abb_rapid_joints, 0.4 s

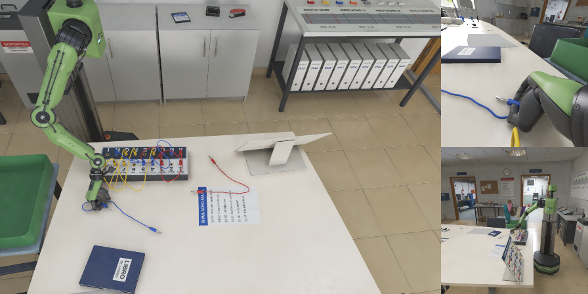R joints -30 49 77 -55 152, 227 -640 -3, 41 -23 -88, -50 -87 -1, 2, tips 18 34 106, 18 57 108, 7 45 63, -10 43 56. Torso joints 754. Base. Camera 688 -1338 1358, 4 63 -77, 100 4 8
MoveAbsJ [-30.0,49.5,76.8,-54.7,152.5], vmax, fine, tool0;
g_MoveTo 2.2;
Set_thumb [18.4,33.8,106.2];
Set_index [18.4,57.2,107.9];
Set_middle [6.7,44.9,63.1];
Set_ring [-9.9,42.7,56.3];
Set_torso [753.5];
Set_base [0.0,0.0,0.0];

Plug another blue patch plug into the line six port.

MoveAbsJ [-30.0,49.5,76.9,-54.7,152.5], vmax, fine, tool0;
g_MoveTo 0.0;
Set_thumb [18.1,38.1,104.6];
Set_index [19.2,52.0,105.4];
Set_middle [6.7,44.9,63.0];
Set_ring [-9.9,42.8,56.2];
